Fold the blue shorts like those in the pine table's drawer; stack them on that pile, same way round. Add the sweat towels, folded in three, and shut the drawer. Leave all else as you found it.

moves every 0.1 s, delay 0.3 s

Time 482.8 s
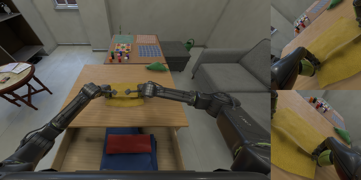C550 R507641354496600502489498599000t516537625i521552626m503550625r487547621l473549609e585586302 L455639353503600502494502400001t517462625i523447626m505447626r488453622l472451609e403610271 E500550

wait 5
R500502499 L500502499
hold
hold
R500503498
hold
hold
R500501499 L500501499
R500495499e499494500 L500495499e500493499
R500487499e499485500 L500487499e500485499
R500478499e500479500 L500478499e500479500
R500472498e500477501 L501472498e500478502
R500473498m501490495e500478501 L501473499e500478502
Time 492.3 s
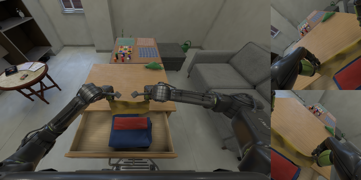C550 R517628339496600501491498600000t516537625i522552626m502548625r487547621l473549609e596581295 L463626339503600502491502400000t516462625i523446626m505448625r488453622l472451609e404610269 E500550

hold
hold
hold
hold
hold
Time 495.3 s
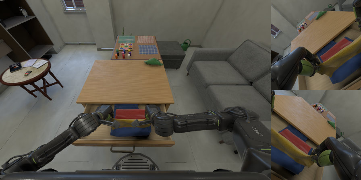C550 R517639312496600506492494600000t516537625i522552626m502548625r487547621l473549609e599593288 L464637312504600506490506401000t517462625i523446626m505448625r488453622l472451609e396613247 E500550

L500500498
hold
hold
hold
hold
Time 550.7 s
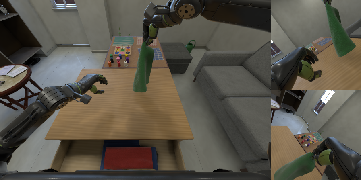C550 R512552364487597522450474583000t514542624i522551626m505542622r487547622l473549609e597517293 L458597338533587537481544412031t515476624i521430625m504430625r488430622l472428609e383598255 E500550

R498499498500486501500 L500499501497496492500
R498499497500486500500 L500499501497496493500
R497499497500486500500 L500499501497497493500
R497499497500487500500 L500499501497497493500
R497499497500487500500 L500499502497496493500
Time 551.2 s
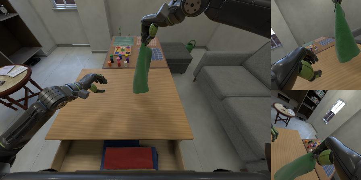C550 R510552363481597518429474566000t514543624i522551626m505542623r487547622l473549609e599522295 L458597339543583534495540409031t515476624i521430625m504430625r488430622l472428609e385601254 E500550

R497499497500486500500 L501499501497496493500
R497499497500486500500e495509507 L501499501497496493500
R497499497500486501500 L501498501497496492500
R497498496500486501500 L501498501497496492500
R497499496500486500500 L501499501497496493500
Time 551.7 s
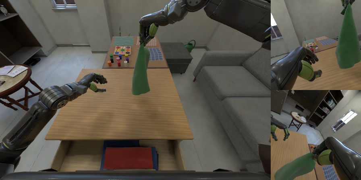C550 R508552362478597513416474548000t514543624i522551626m504542623r487547622l473549609e597528299 L458597340551579533505535407031t515476624i521430625m504430625r488430622l472428609e387604253 E500550

R497499497500486500500 L501499501497496493500
R497500497500487500500 L501498501497496492500
R497500496500487500500 L501499501497496492500
R497499496500486500500 L501499500497496493500
R496499496501486500500 L501499500497495492500
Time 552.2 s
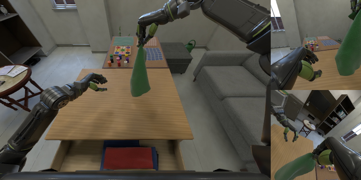C550 R506552360475596507407474525000t514543624i522551626m504543623r487547622l473549609e593533303 L459597341560573532517528405031t515476624i521430625m504430625r488430622l472428609e390607252 E500550

R496499497501487500500e486501507 L501498501497495492500
R497499497501487500500 L501499500497496492500
R497498496501486499500 L501499500497496492500
R496500496501486499500 L501499500496496491500
R496500496501487500500 L501498500496495491500
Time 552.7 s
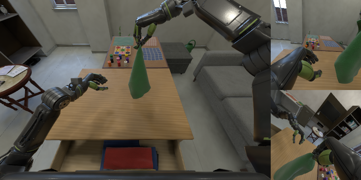C550 R504552359474596501404474498000t514543624i522551626m504543623r487547622l473549609e586535307 L459596342569564534529518406031t515476624i521430625m504430625r488430622l472428609e394611251 E500550

R496500496502487500500t506533481 L501498500497495491500
R497499495502487500500 L502499500497496492500
R497499496501488499500 L501499499497496493500
R497499497501489499500 L501499499497496493500
R498499497501492500500 L501499499498497495500
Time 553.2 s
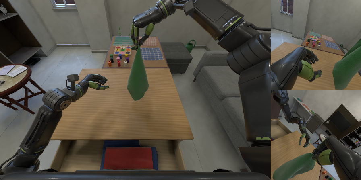C550 R502552357474597498406474476000t514543624i522551626m504543623r487547622l473549609e578536311 L460596343575556535538507408031t515476624i521430625m504430625r488430622l472428609e399615250 E500550

R499499497501495500500 L501499500499498496500
R500499498501497500500
hold
hold
hold
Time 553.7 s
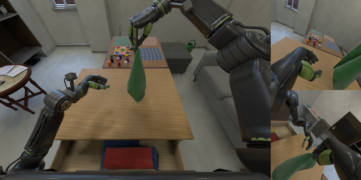C550 R500553356475597496410476463000t514544624i522551626m504543623r487547622l473549609e572536312 L460596343578550537543500410031t515476624i521430625m504430625r488430622l472428609e402617249 E500550

hold
hold
hold
hold
hold
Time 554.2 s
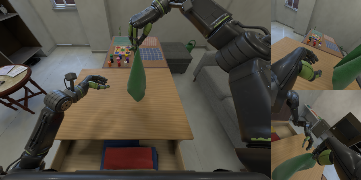C550 R500553356475597496410476463000t514544624i522551626m504543623r487547622l473549609e572536312 L460596343578550537543500410031t515476624i521430625m504430625r488430622l472428609e402617249 E500550

hold
hold
hold
hold
hold
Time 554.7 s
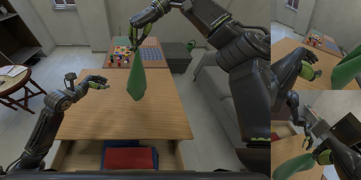C550 R500553356475597496410476463000t514544624i522551626m504543623r487547622l473549609e572536312 L460596343578550537543500410031t515476624i521430625m504430625r488430622l472428609e402617249 E500550

hold
hold
hold
hold
hold
